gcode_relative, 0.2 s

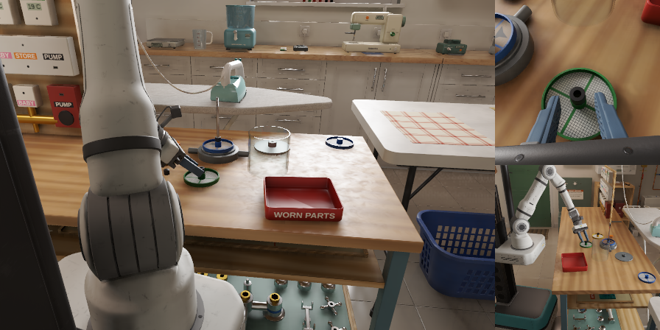R 497 134 36, 49 -52 -70, -73 -68 -1, 38. Base. Camera -239 -246 431, 86 28 -43, 31 -95 2

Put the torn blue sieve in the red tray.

G91 G1 X-1.4 Y13.6 Z18.8
